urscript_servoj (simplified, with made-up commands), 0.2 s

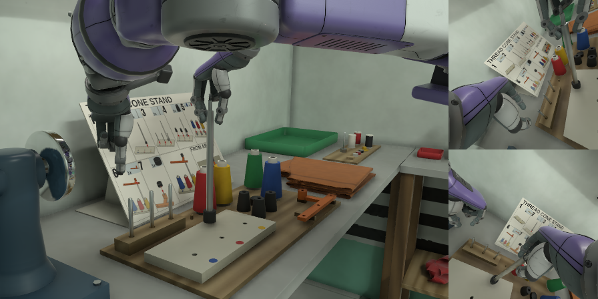R joints 133 5 -97 96 68 -88 99, 508 97 253, 0 -1 -100, 99 -12 0, 18, tips 14 31 124, 23 64 125, 6 64 125, -10 41 61. L joints 127 62 -107 90 105 -46 -18, 576 273 183, 0 0 -100, -77 64 0, 10, tips 15 -29 124, 15 -64 125, 6 -43 75, -10 -40 66. Torso joints 416. Base. Camera 41 734 360, 55 -81 -21, -82 -57 1
right: servoj([2.3153, 0.0827, -1.6997, 1.6775, 1.1832, -1.5378, 1.7274])
right: rq_move(207)
right: set_thumb([0.014, 0.031, 0.124])
right: set_index([0.023, 0.064, 0.125])
right: set_middle([0.006, 0.064, 0.125])
right: set_ring([-0.010, 0.041, 0.061])
left: servoj([2.2130, 1.0814, -1.8671, 1.5725, 1.8306, -0.7972, -0.3073])
left: rq_move(229)
left: set_thumb([0.015, -0.029, 0.124])
left: set_index([0.015, -0.064, 0.125])
left: set_middle([0.006, -0.043, 0.075])
left: set_ring([-0.010, -0.040, 0.066])
set_torso([0.416])
set_base([0.000, 0.000, 0.0000])

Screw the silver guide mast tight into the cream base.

right: servoj([2.2718, 0.2444, -1.6643, 1.7648, 1.1713, -1.2484, 1.2475])
right: rq_move(206)
right: set_thumb([0.015, 0.031, 0.124])
right: set_index([0.024, 0.064, 0.126])
right: set_ring([-0.010, 0.041, 0.065])
left: rq_move(228)
left: set_thumb([0.014, -0.029, 0.124])
left: set_index([0.015, -0.064, 0.126])
set_base([0.000, 0.000, -0.0002])
